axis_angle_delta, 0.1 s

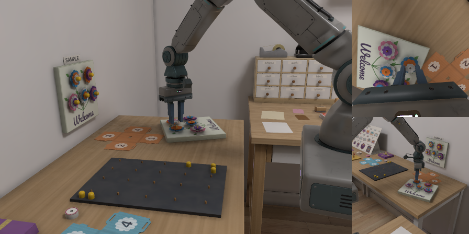R 588 -127 865, 1 0 -100, 59 81 1, 26. Base. Camera 199 814 1175, 37 -89 -28, -93 -38 -2

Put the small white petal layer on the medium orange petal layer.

position: -0.1 -0.5 -0.3; rotation: -0.91 -0.42 0.06 0.2; gripper: 2.5
base: 0.0 0.0 0.0
